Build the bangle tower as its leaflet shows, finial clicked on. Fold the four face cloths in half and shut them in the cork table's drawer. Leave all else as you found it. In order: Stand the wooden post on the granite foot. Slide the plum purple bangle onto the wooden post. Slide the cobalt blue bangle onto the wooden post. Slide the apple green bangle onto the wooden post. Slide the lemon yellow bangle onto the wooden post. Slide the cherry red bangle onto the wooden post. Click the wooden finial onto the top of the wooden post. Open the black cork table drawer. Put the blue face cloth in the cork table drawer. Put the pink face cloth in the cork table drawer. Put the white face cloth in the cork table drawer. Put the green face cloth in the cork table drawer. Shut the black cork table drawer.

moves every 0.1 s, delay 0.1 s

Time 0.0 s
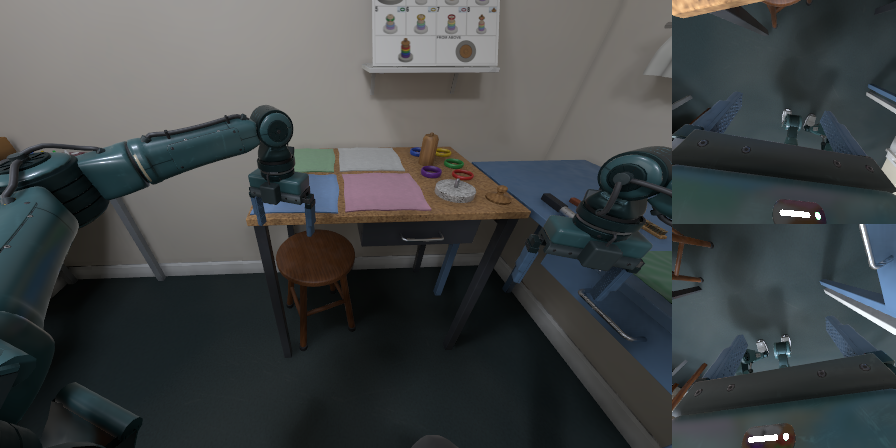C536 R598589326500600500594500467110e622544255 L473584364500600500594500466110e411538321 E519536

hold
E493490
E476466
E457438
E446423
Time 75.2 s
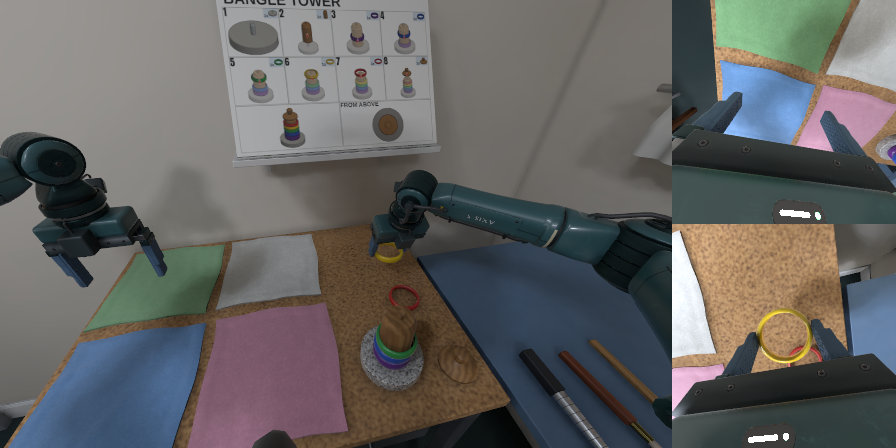C535 R532602368492594534598500521073e599553308 L407584330500600501598500520110e376539261 E488535

R493473466
R493474466
R493476465
R493479464
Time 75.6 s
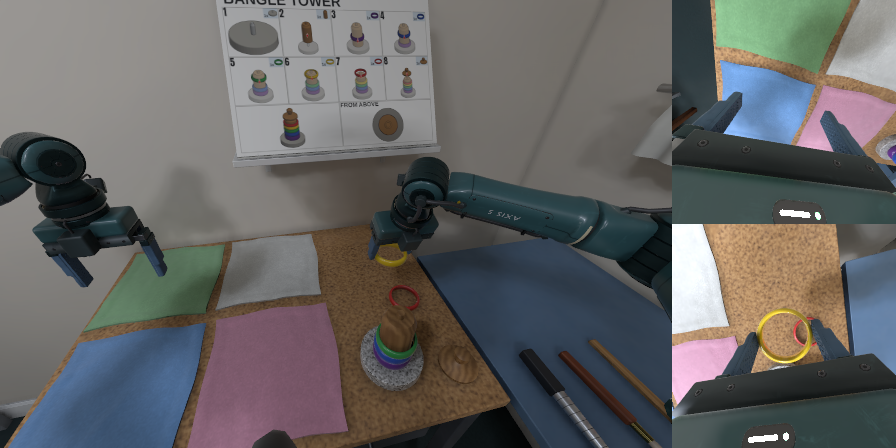C535 R529591353492594534598500521073e602549307 L407584330500600501598500520110e376539261 E488535

R494482462
R496486460
R497491458
R498497457
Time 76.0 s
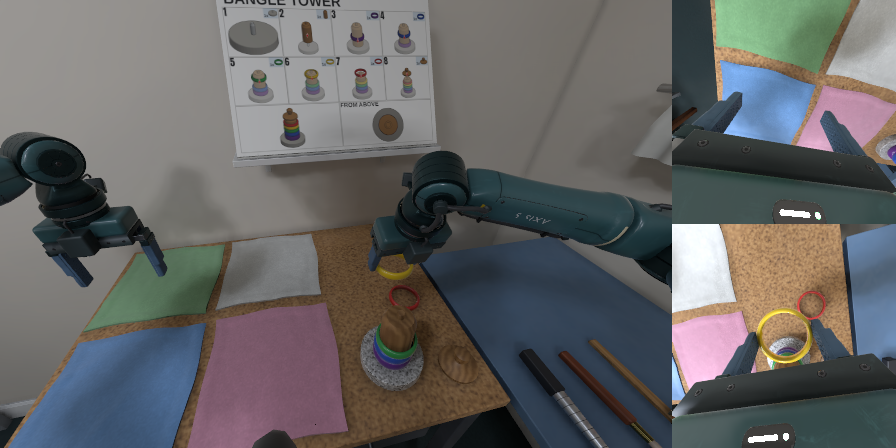C535 R527585336492594534598500521073e604547305 L407584330500600501598500520110e376539261 E488535

R499501458
R500505464
R501507471
R501509481
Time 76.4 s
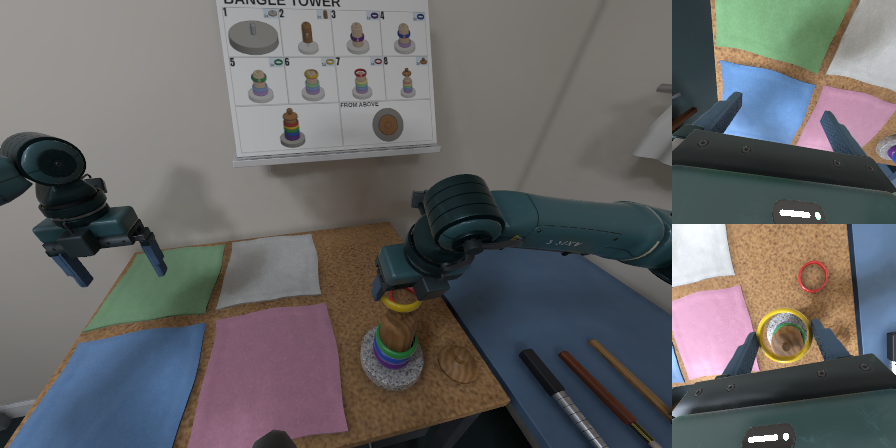C535 R527586320492594534598500521073e605547305 L407584330500600501598500520110e376539261 E488535

R500509490
R500506496
hold
hold
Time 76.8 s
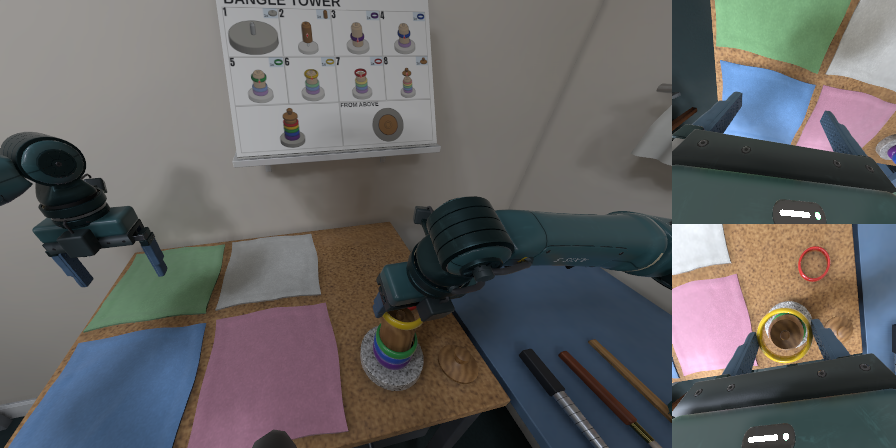C535 R527589318492594534598500521073e605548304 L407584330500600501598500520110e376539261 E488535

hold
R500501500
R500504500
R500506500500501499500
R500506500
R500506500
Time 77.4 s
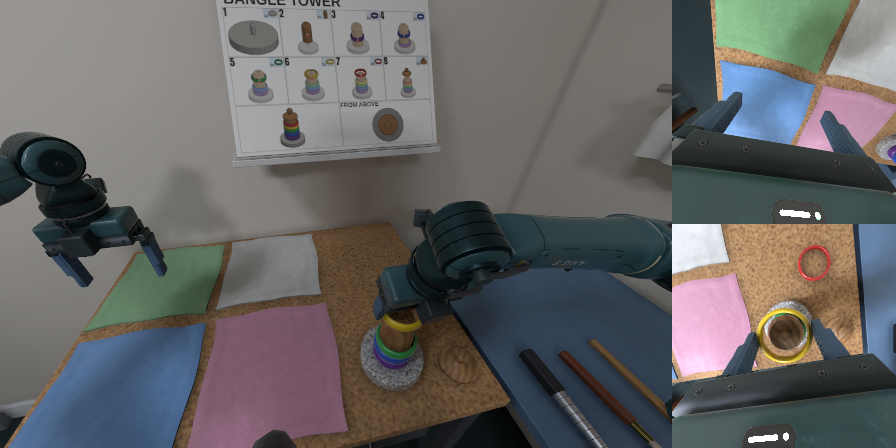C535 R527590318493594534598500520073e605549305 L407584330500600501598500520110e376539261 E488535

R500506500
R500505500
R500505500
R500506500
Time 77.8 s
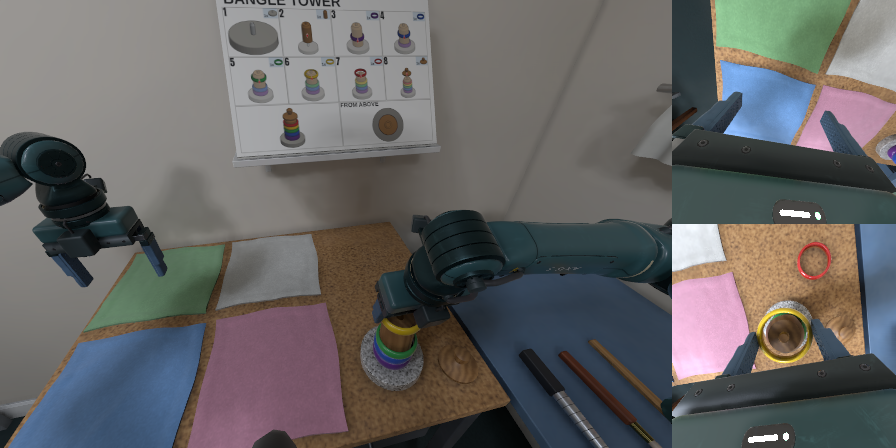C535 R527593318493594534598500520073e605550304 L407584330500600501598500520110e376539261 E488535

R500506500
R500506500
R500506500
R500506500
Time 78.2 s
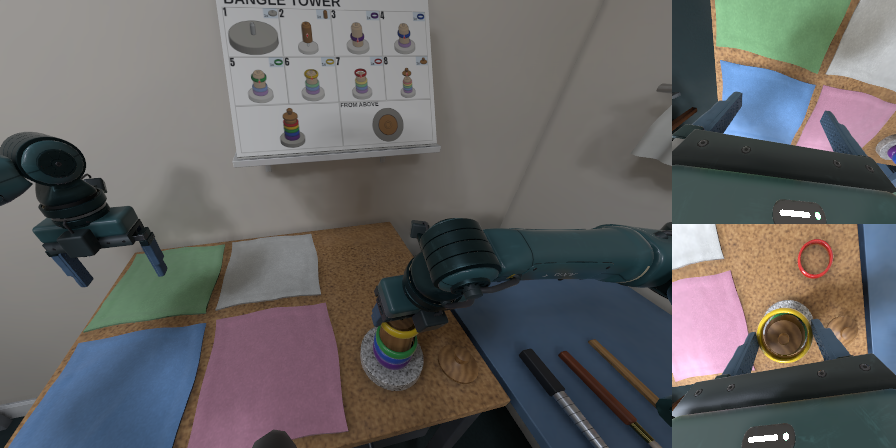C535 R527595318493594534598499520073e605552304 L407584330500600501598500520110e376539261 E488535

R500506500
R500505500
R500505500
R500506500
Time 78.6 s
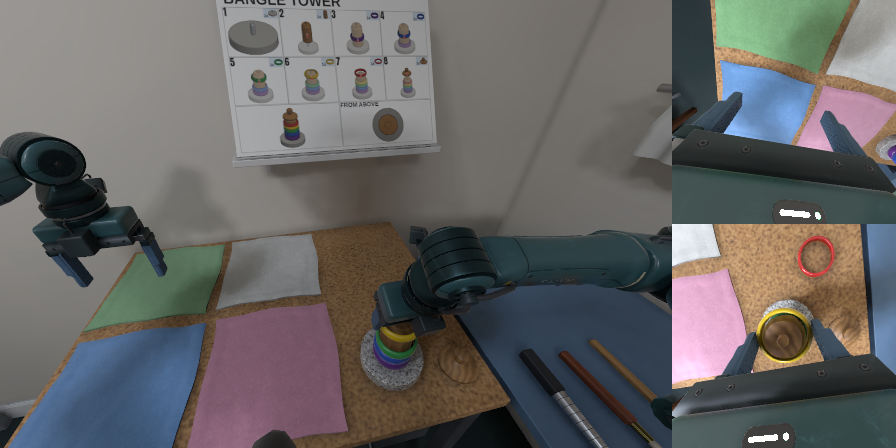C535 R527598318493594534598500520073e605553304 L407584330500600501598500520110e376539261 E488535

R500506500
R500506500
R500506500
R500506500
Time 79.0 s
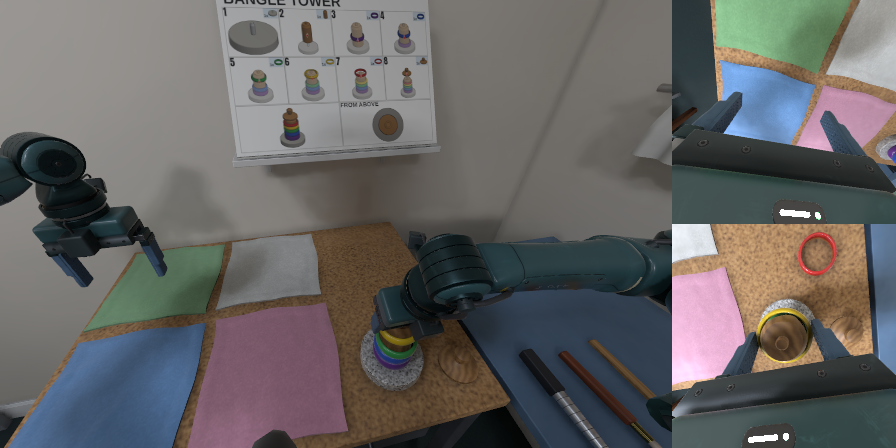C535 R527601318494594534598499520073e605554303 L407584330500600501598500520110e376539261 E488535

R500505500
R500506500
R500506500
R500506500
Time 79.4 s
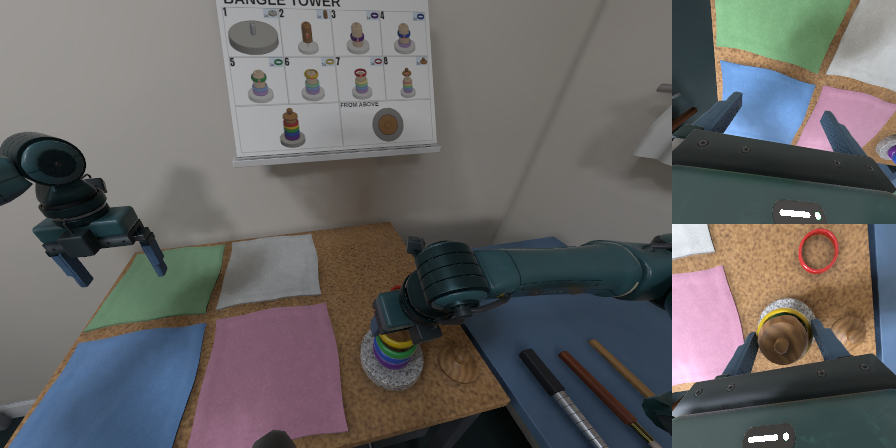C535 R527603318494594534598499520073e606555303 L407584330500600501598500520110e376539261 E488535

R500505500
R500505500
R500505500
R500500500
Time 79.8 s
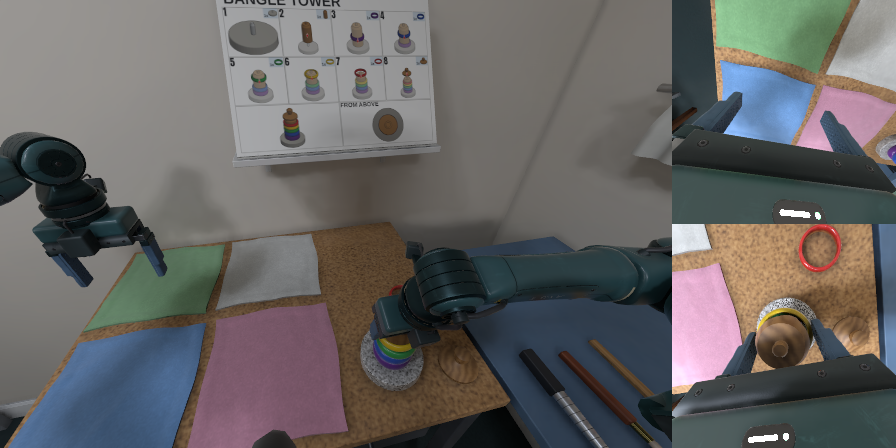C535 R527605318493594534598500520073e606556303 L407584330500600501598500520110e376539261 E488535

hold
hold
hold
hold
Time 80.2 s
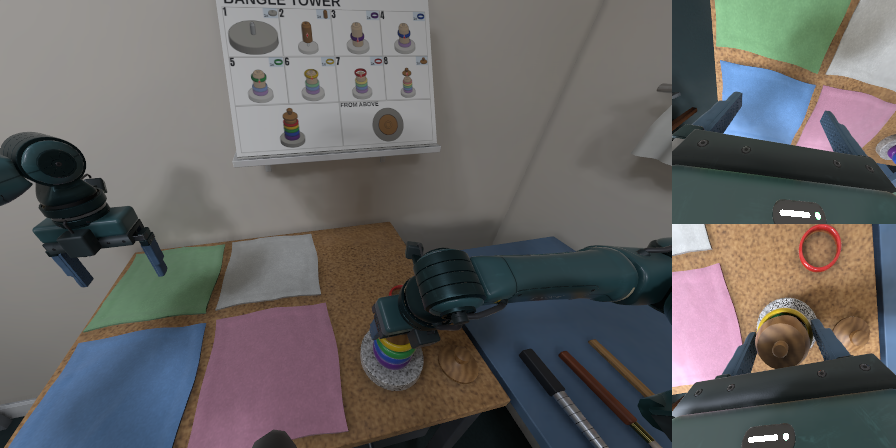C535 R527605318493594534598499520073e606556303 L407584330500600501598500520110e376539261 E488535

hold
R500500500500500500521
hold
hold
hold
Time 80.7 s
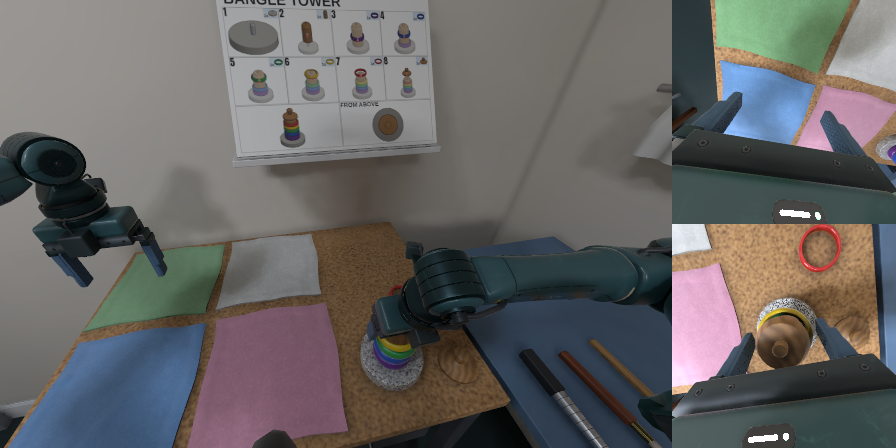C535 R527605318493594534598499520093e606556303 L407584330500600501598500520110e376539261 E488535

hold
hold
R500491500498500500500
R500481501495500499500
R500470503493500498500
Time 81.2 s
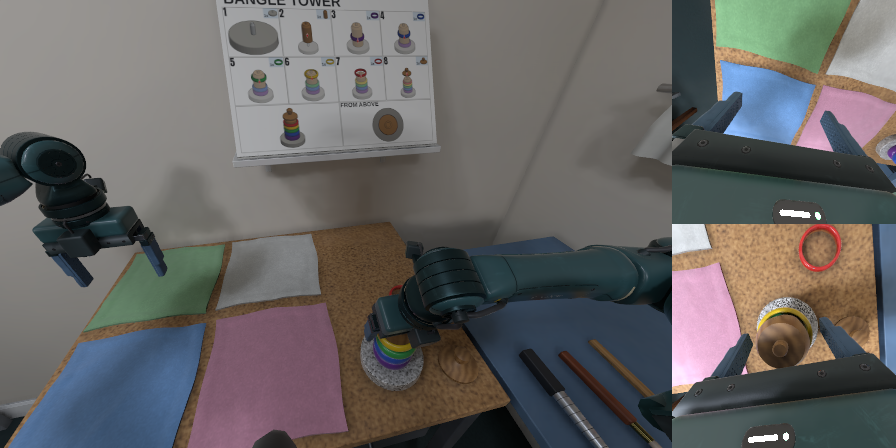C535 R527602318494595532598500520094e605554303 L407584330500600501598500520110e376539261 E488535

R500464507491499498500
R503468517489499498500
R505478529489500498500
R507489537490500498500
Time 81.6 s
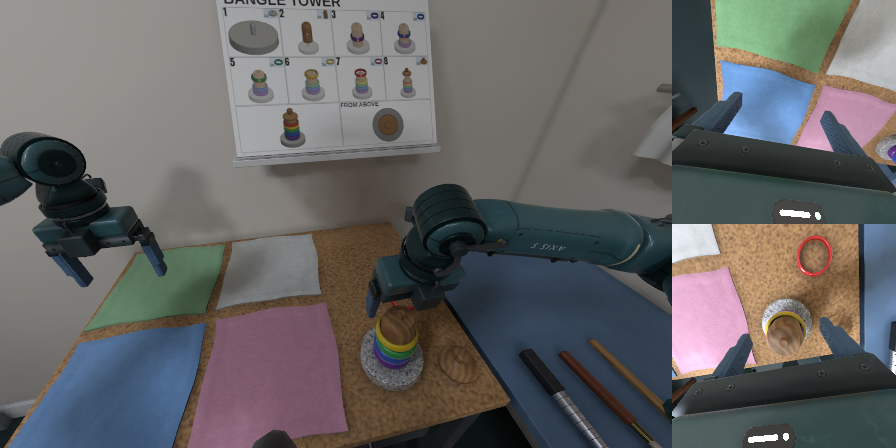C535 R528589323496598518598500521094e603548306 L407584330500600501598500520110e376539261 E488535

R508497540491500498500
R513504540492500498500
R517510538494500498500
R520516534496500499500
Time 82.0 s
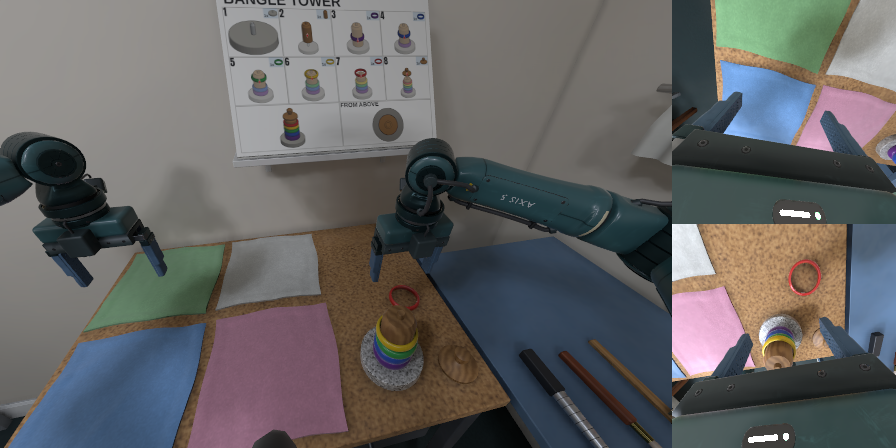C535 R533588339499600505598500521094e601548308 L407584330500600501598500520110e376539261 E488535

R521522530497500499500
R519530523
R515536516499500499500
R509541509
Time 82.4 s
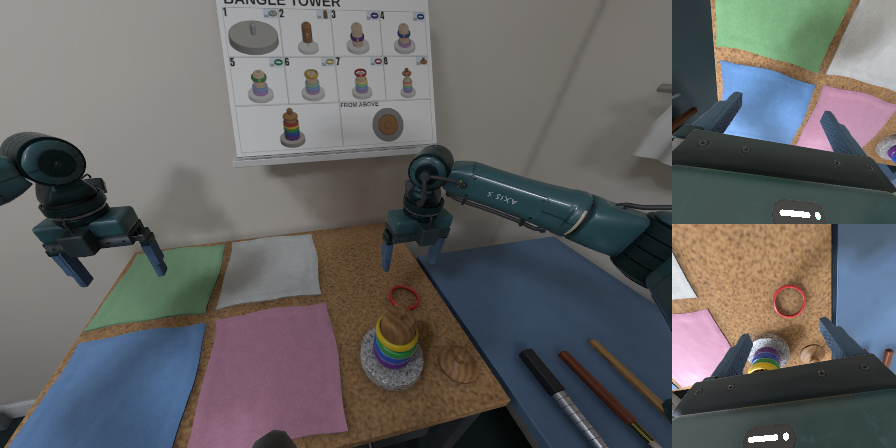C535 R541599351500600500598500521094e601552307 L407584330500600501598500520110e376539261 E488535

R503542503
R500538500
R500530499
R500522499
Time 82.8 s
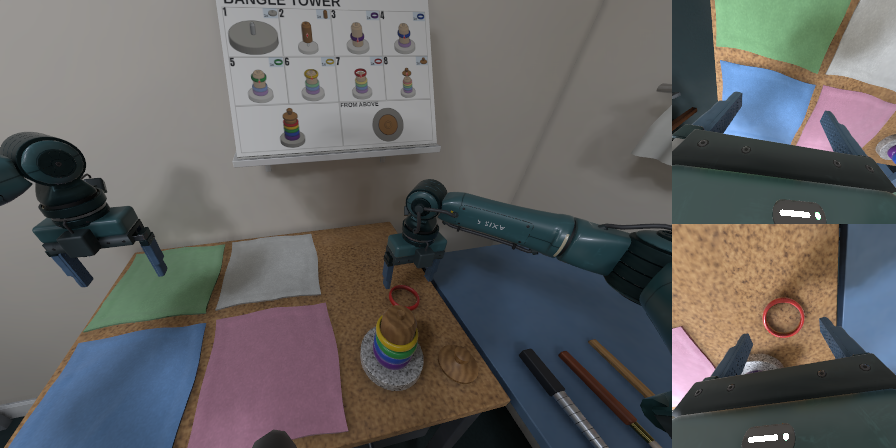C535 R542615352500600500598500521094e601558306 L407584330500600501598500520110e376539261 E488535

R500515499
R500508499
hold
R500500500
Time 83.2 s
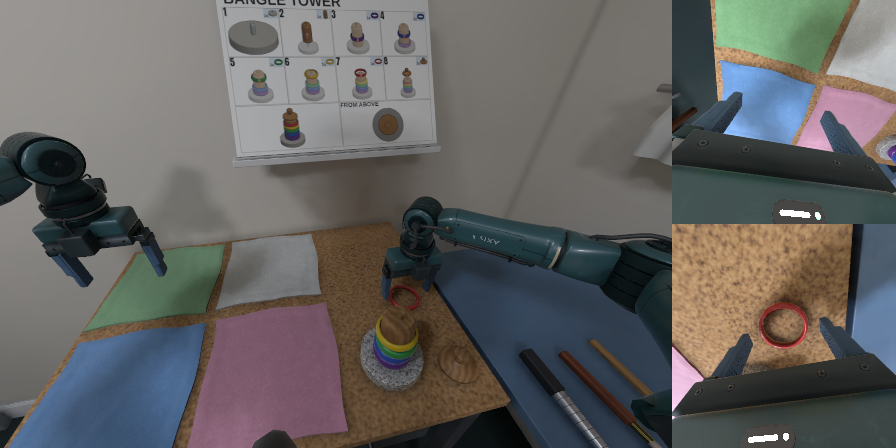C535 R542621352500600500598500521094e601560306 L407584330500600501598500520110e376539261 E488535

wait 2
R500502500
R500505500
R500506499499501500500
R500506499
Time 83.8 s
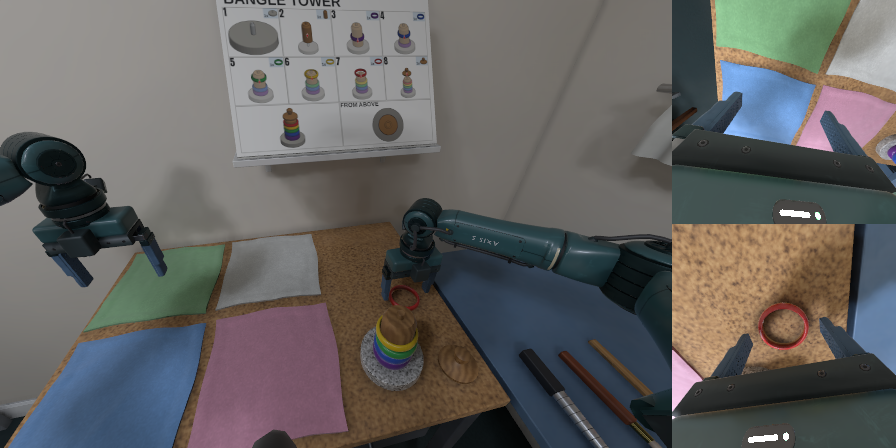C535 R542622352500600500598500521094e601560306 L407584330500600501598500520110e376539261 E488535

R500506500500500501500
R500506500
R500506500
R500506500
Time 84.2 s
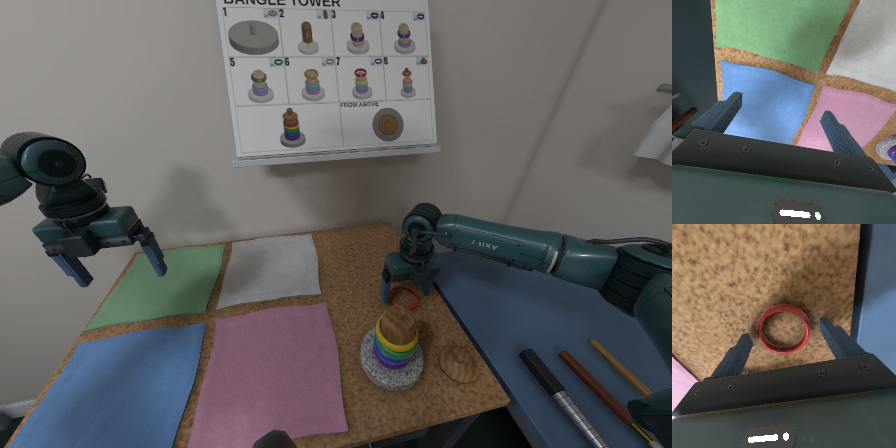C535 R542625352499600500598501521094e601561305 L407584330500600501598500520110e376539261 E488535

R500506500
R500505500
R499505500
R500500500
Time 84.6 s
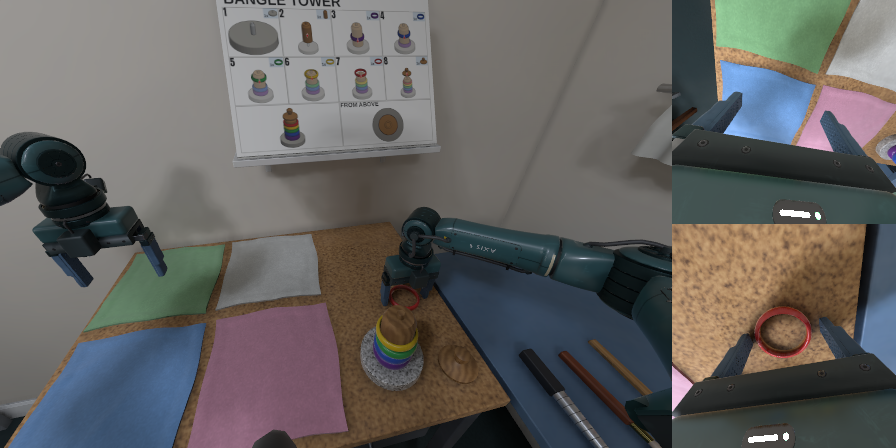C535 R542627352500600500598500521094e600562306 L407584330500600501598500520110e376539262 E488535

hold
hold
hold
hold
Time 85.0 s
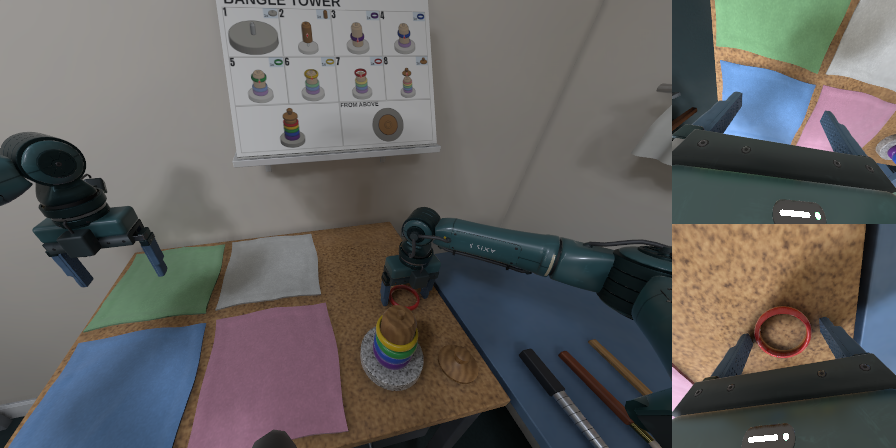C535 R542627352500600500598500521094e600562305 L407584330500600501598500520110e376539261 E488535

hold
R499499500
hold
hold
R500499500
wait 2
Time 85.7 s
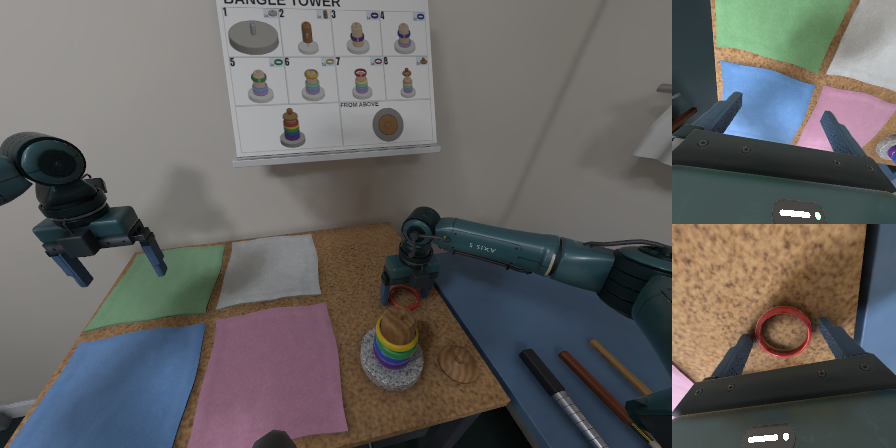C535 R542626352499600500598501521094e600562305 L407584330500600501598500520110e376539261 E488535

R500500500500500500496
hold
R500500500500500500496
hold
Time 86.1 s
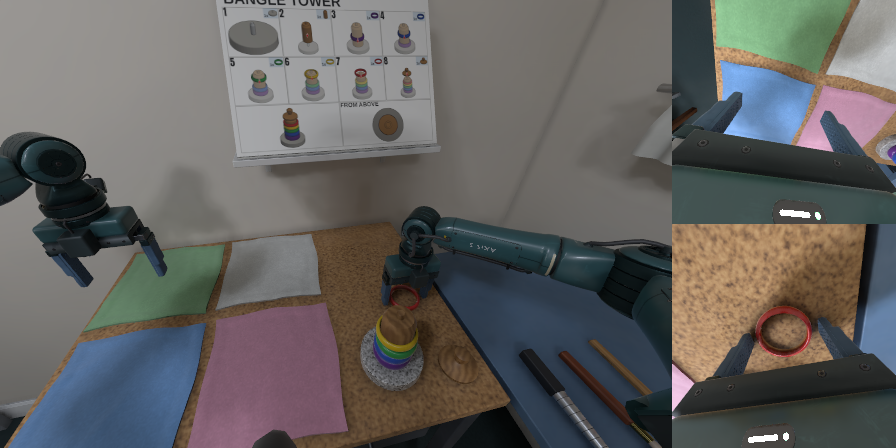C535 R542626352499600500598501521087e600562305 L407584330500600501598500520110e376539261 E488535

R500500500500500500496
hold
R500500500500500500496
hold
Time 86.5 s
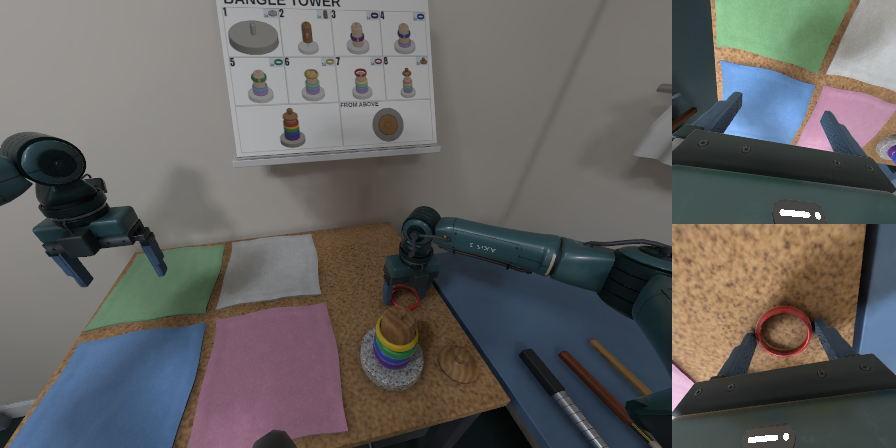C535 R542626352499600500598501521079e600562305 L407584330500600501598500520110e376539261 E488535

R500500500500500500496
hold
R500500500500500500496
hold
R500500500500500500496
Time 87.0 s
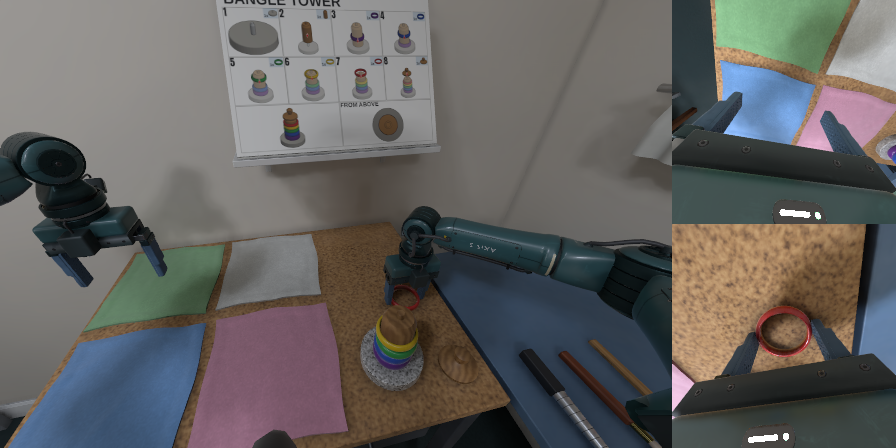C535 R542626352499600500598501521074e600562305 L407584330500600501598500520110e376539261 E488535

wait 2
R500491500
R500480500
R501466499
R501458499500500499500
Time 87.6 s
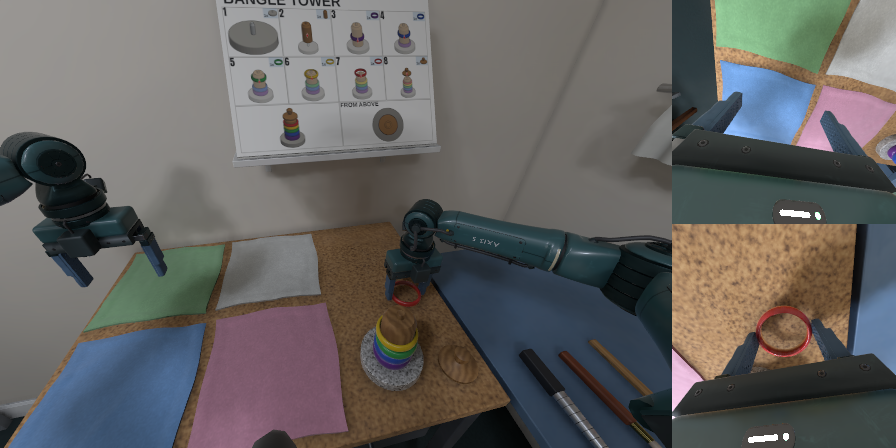C535 R542618351499600500598501521074e602559305 L407584330500600501598500520110e376539261 E488535

R500454499
R499454497
R498454493
R496457488
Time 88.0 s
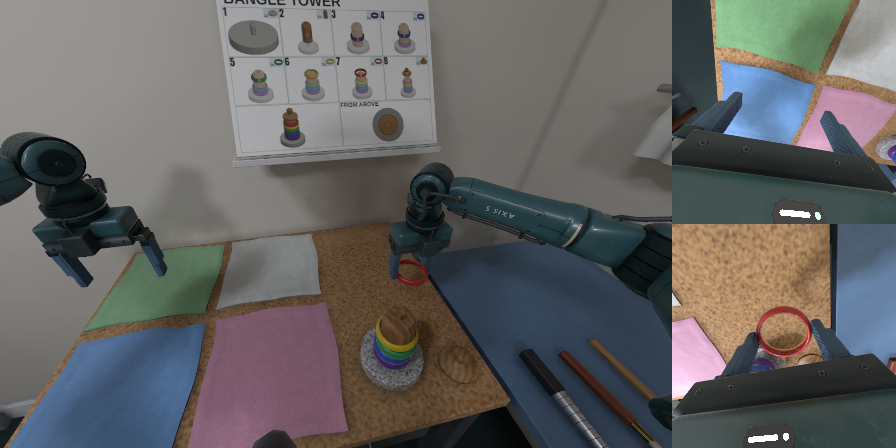C535 R542598350500600500598500521074e602552306 L407584330500600501598500520110e376539261 E488535

R492463479
R488470471
R484479464
R482487460
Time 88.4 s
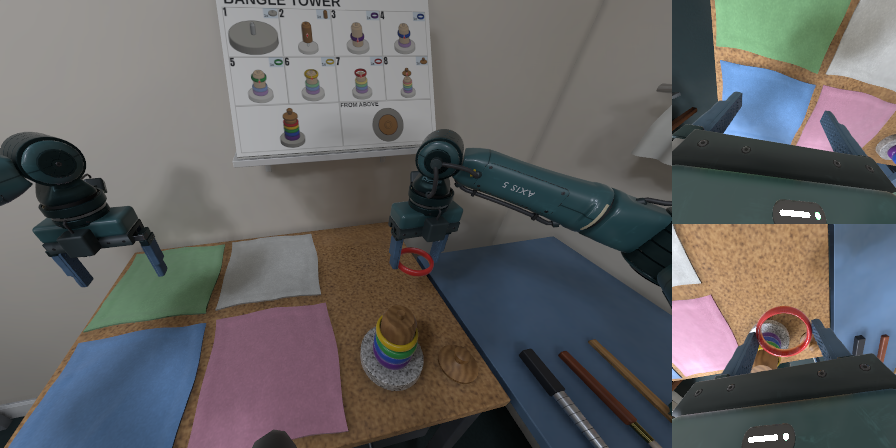C535 R537585338500600500598500521074e603548307 L407584330500600501598500520110e376539261 E488535

R480495459
R480501460
R482506465
R486508472
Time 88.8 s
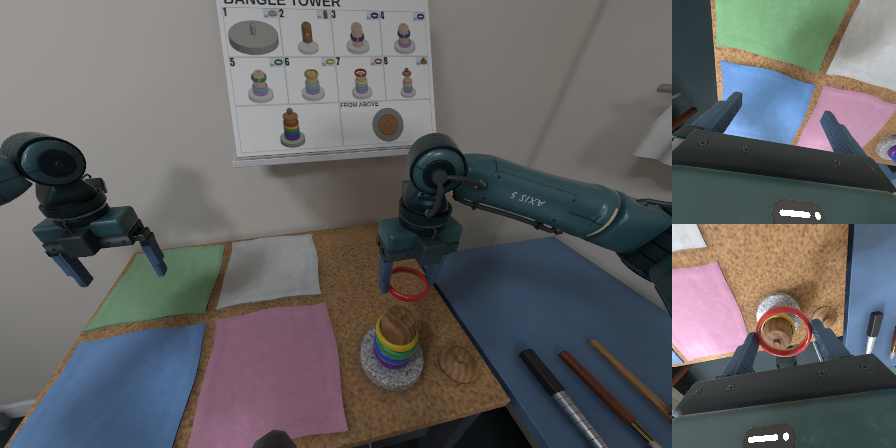C535 R529585322500600500598500521074e600548308 L407584330500600501598500520110e376539261 E488535

R493510481
R498510489
R501507495
hold
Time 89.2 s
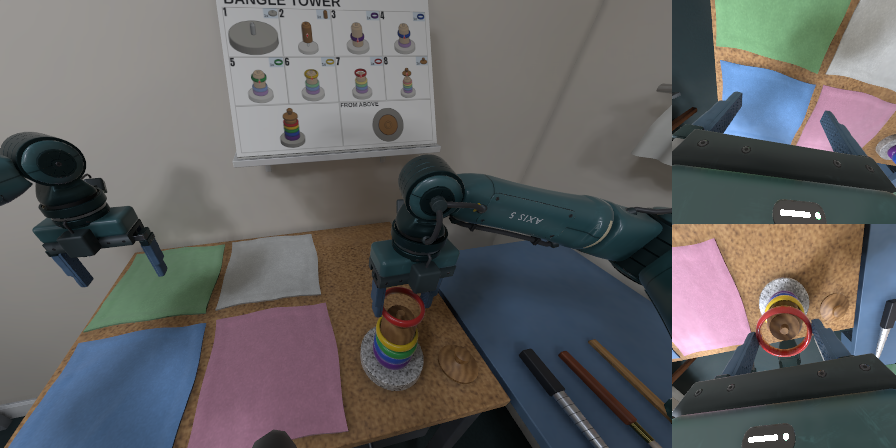C535 R527588316500600500598500521074e600550308 L407584330500600501598500520110e376539261 E488535

R500500500
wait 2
R500502500
R500504500
R500506500
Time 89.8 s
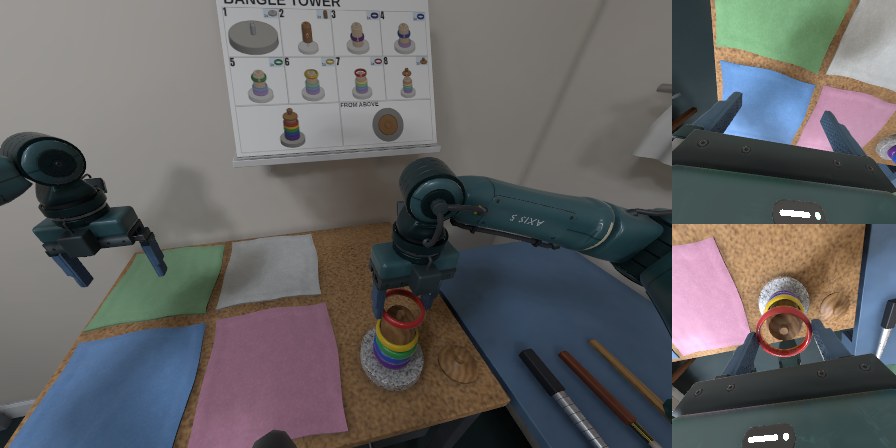C535 R527589316500600500598500521074e600550308 L407584330500600501598500520110e376539261 E488535

R500506500e502499499
R500506500501500500500
R500506500
R500506500
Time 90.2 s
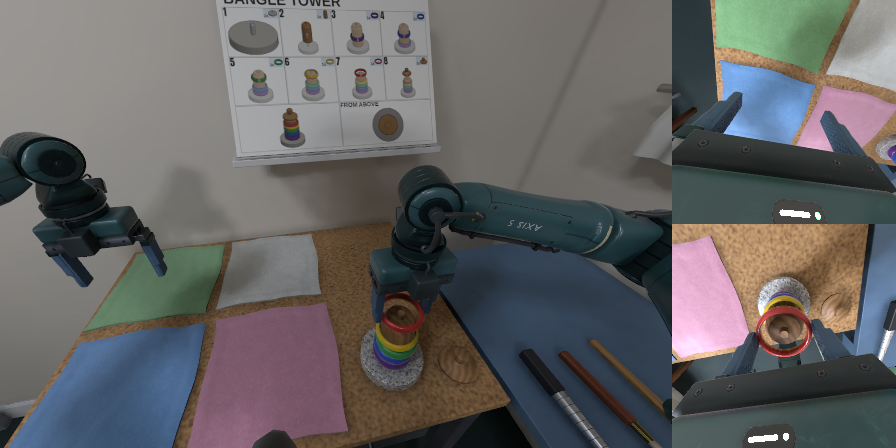C535 R527592316500600501598500521074e600550308 L407584330500600501598500520110e376539261 E488535

R501506500
R501505500
R500505500
R499506500
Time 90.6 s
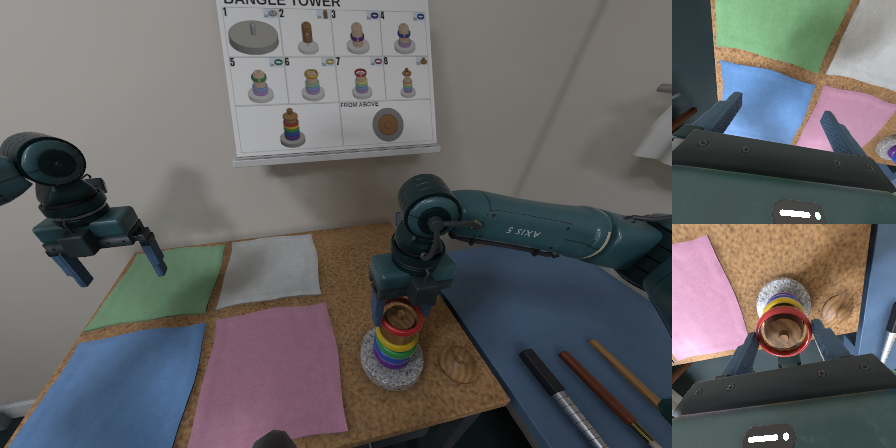C535 R527594316500600501598500521074e601552308 L407584330500600501598500520110e376539261 E488535

R499506500
R500506500
R500506500
R500505500
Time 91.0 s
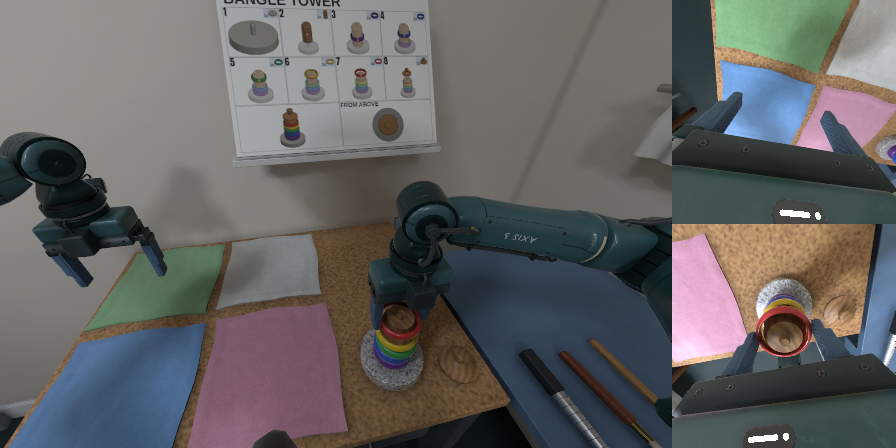C535 R527597316500600501598500521074e601553307 L407584330500600501598500520110e376539261 E488535

R500505500
R500506500
R500506500
R500505500
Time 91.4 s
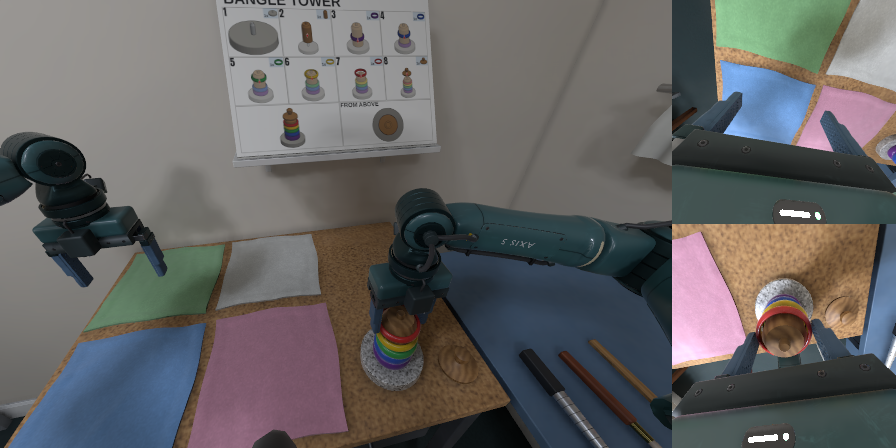C535 R527599316500600501598500521074e601554307 L407584330500600501598500520110e376539261 E488535

R500506500
R500506500
R500506500
R500500500
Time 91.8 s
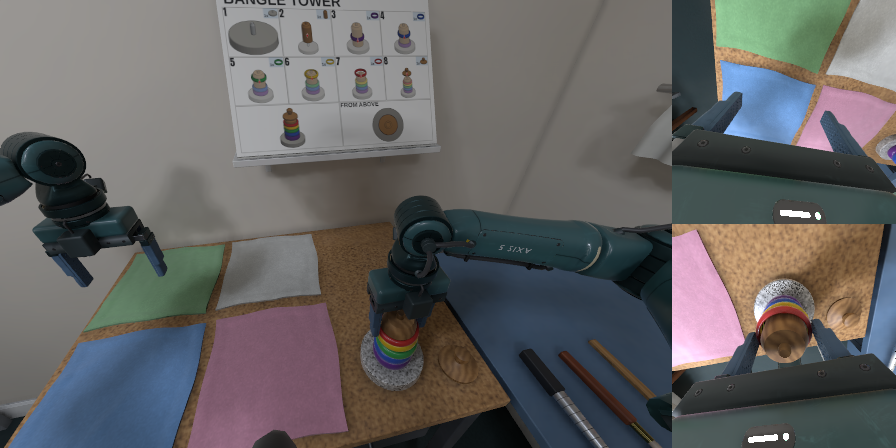C535 R527601316500600500598500521074e601555307 L407584330500600501598500520110e376539261 E488535

hold
hold
hold
hold
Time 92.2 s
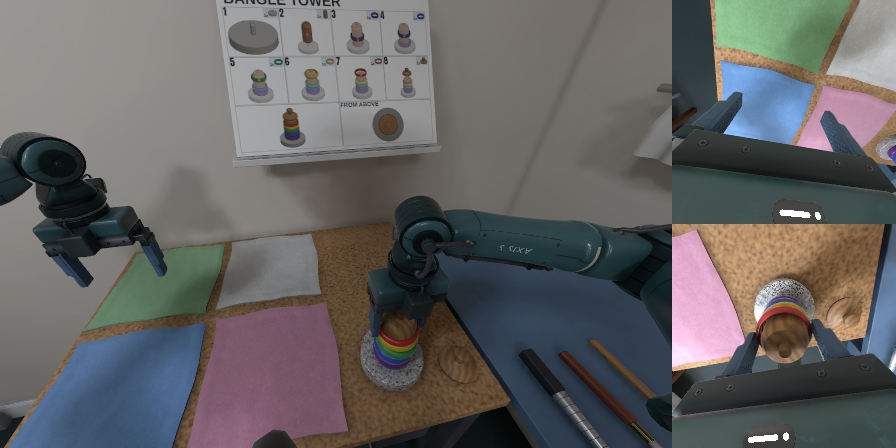C535 R527601316500600501598500521074e601555307 L407584330500600501598500520110e376539261 E488535

hold
R501500500500500500520
hold
hold
hold
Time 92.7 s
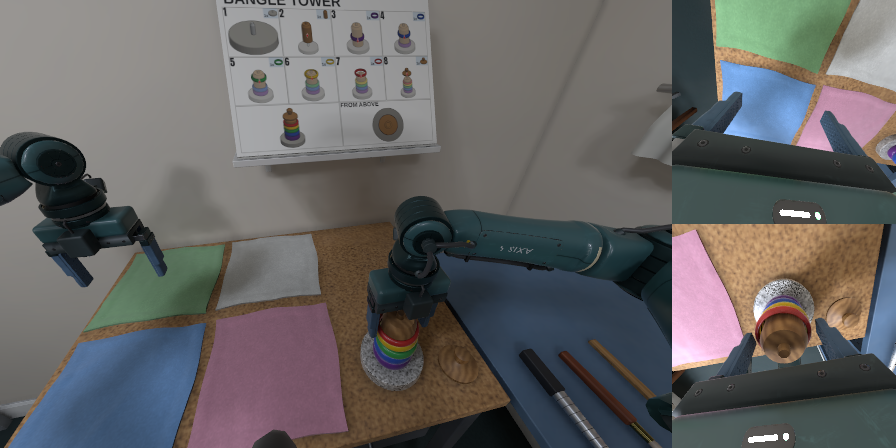C535 R527601316500600501598500521093e601555307 L407584330500600501598500520110e376539261 E488535

hold
hold
R500490500
R500479500
R501468500
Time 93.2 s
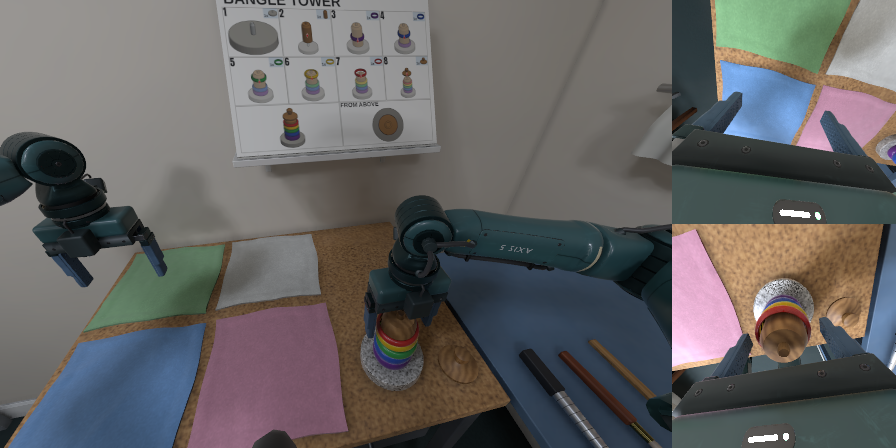C535 R527598316500600501598500521094e601553307 L407584330500600501598500520110e376539261 E488535

R504462499499500500496
R516466497
R529476496499500500496
R539489495
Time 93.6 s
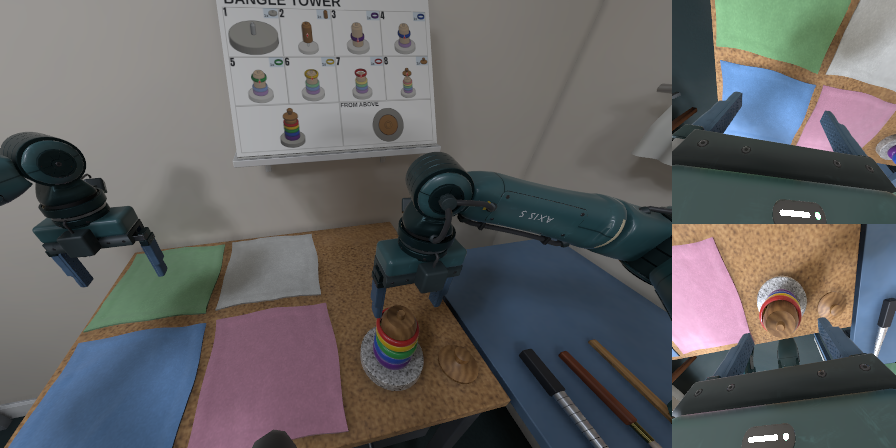C535 R532584315500600500598500521087e606547304 L407584330500600501598500520110e376539261 E488535

R543499495500500499496
R544507495
R542513495500500500496
R534524496
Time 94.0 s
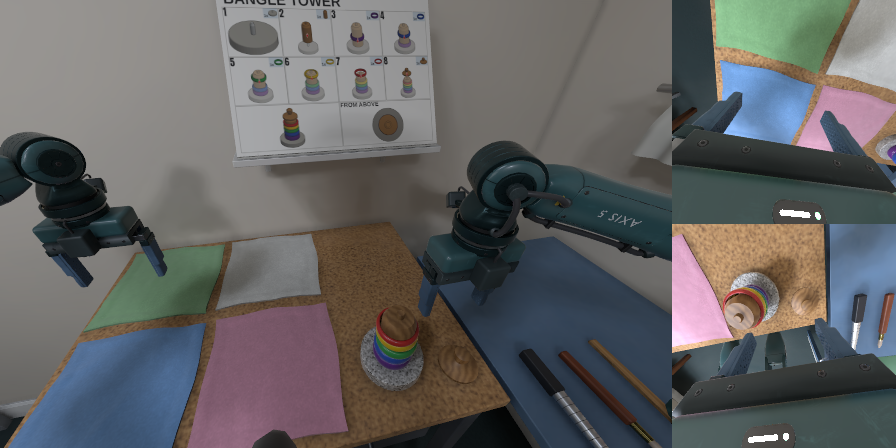C535 R550584313500600500598500521079e621546287 L407584330500600501598500520110e376539261 E488535

R525534497500500500496
R513540499
R505542500500500499496
R501538500
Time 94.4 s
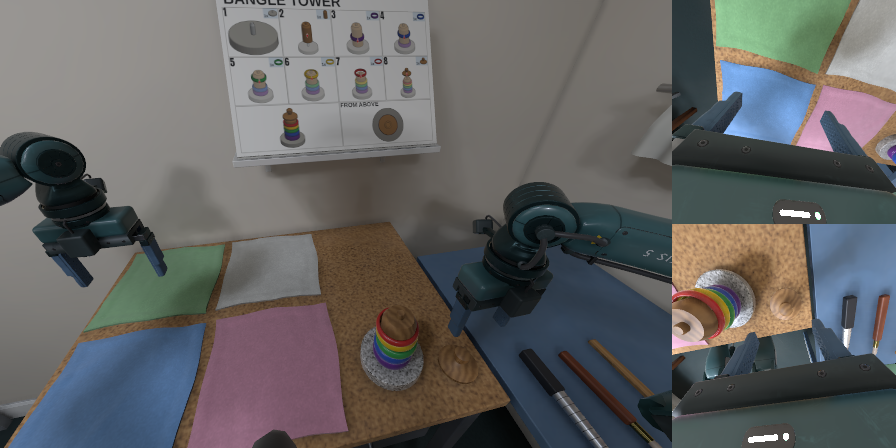C535 R559599312500600500598500521071e625547278 L407584330500600501598500520110e376539261 E488535

R500531499500500500496
R500523499
R500516500500500500496
R500508500
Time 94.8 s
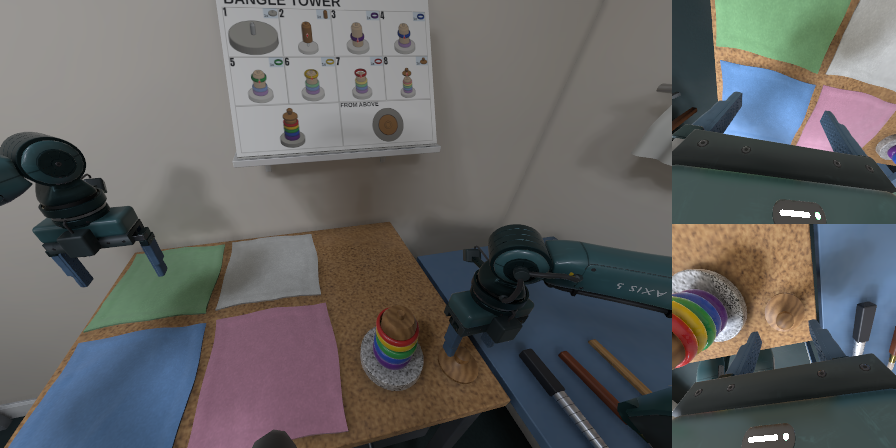C535 R559611312500600500598500521063e625550278 L407584330500600501598500520110e376539261 E488535

R500502500500500500496
hold
R500500501500500500496
hold
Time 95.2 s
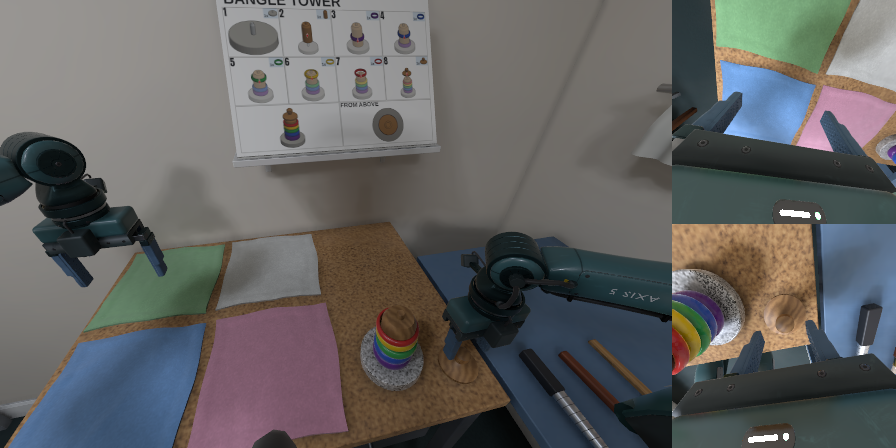C535 R559613312500600499598500521055e625550278 L407584330500600501598500520110e376539261 E488535

R500500500500500500495
R500502500
R500505501501500501500
R501509501
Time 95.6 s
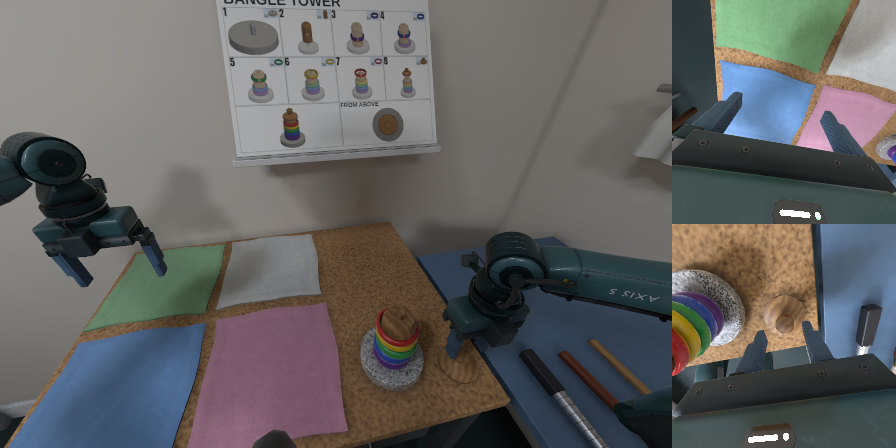C535 R559613312500600499598500521050e625550278 L407584330500600501598500520110e376539261 E488535

R502512501500501500496
R501513501
R500511501500500500496
R500508500
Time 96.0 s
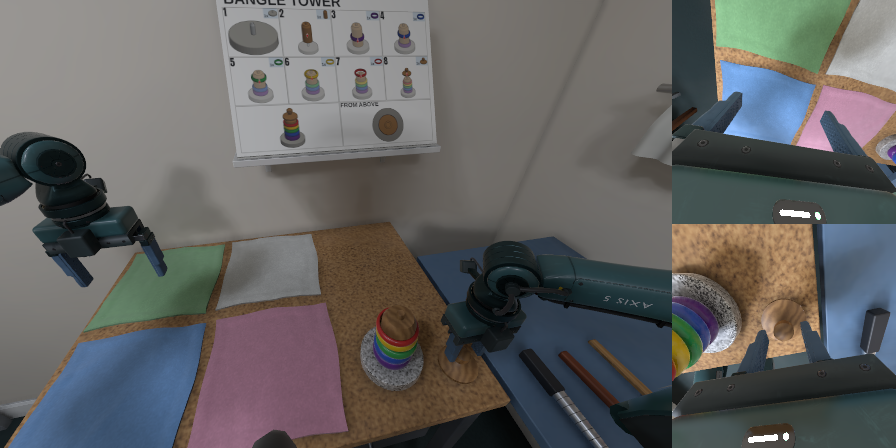C535 R560618313500600500598500520042e625551278 L407584330500600501598500520110e376539261 E488535

R500506500
R500504500
hold
hold
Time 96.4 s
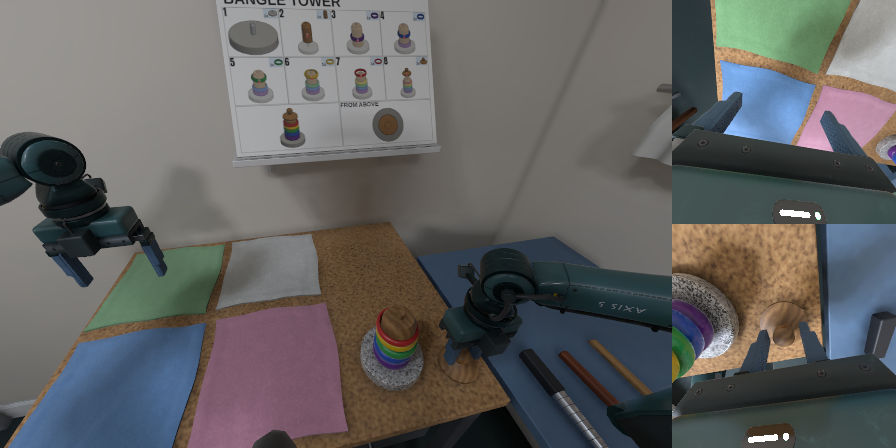C535 R560621313500600500598500520042e625552278 L407584330500600501598500520110e376539261 E488535

R500500500500500500460
R500500500500500500460
R500500500500500500463
hold
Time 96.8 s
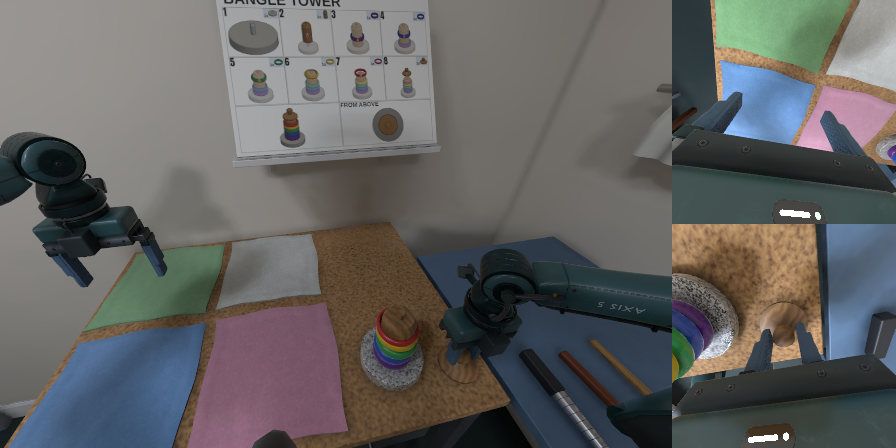C535 R560621313500600500598500520027e625552278 L407584330500600501598500520110e376539261 E488535

hold
hold
R500490500
R500479500
R499467500
